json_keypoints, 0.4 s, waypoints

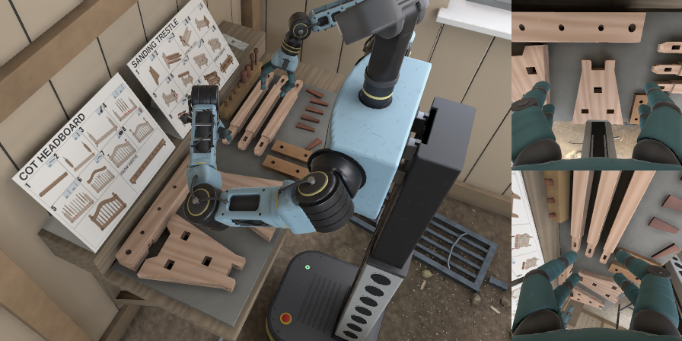R 408 -326 205, 22 32 -92, -92 -25 -31, 52, tips 19 -34 131, 19 34 131, -19 34 131, -19 -34 131. L 460 8 199, 0 1 -100, -1 -100 -1, 112, tips 19 72 128, 19 -72 128, -19 -72 128, -19 72 128. Base. Camera -4 701 1201, 26 -55 -80, -91 -42 0
{"right": {"points": [381.5, -364.8, 315.2, 441.1, -317.1, 215.8, 375.0, -335.3, 193.6], "thumb": [18.6, -34.4, 130.9], "index": [18.6, 33.8, 131.4], "middle": [-18.6, 33.8, 131.4], "ring": [-18.6, -33.9, 131.4]}, "left": {"points": [460.3, 7.3, 318.8, 459.0, -57.6, 198.2, 460.5, 74.1, 199.3], "thumb": [18.6, 71.9, 127.6], "index": [18.6, -71.8, 127.6], "middle": [-18.6, -71.8, 127.5], "ring": [-18.6, 71.9, 127.9]}, "base": [0.0, 0.0, 0.000]}

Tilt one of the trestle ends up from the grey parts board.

{"right": {"points": [369.4, -397.4, 323.0, 429.3, -372.8, 215.7, 358.5, -372.5, 200.7], "thumb": [18.6, -34.0, 130.4], "index": [18.6, 34.5, 130.8], "middle": [-18.6, 34.5, 130.8], "ring": [-18.6, -34.5, 130.8]}, "left": {"points": [460.6, 7.3, 318.3, 459.3, -57.5, 197.8, 460.8, 74.2, 198.9], "thumb": [18.5, 72.0, 127.6], "ring": [-18.6, 72.0, 127.4]}, "base": [-0.1, 0.0, 0.000]}
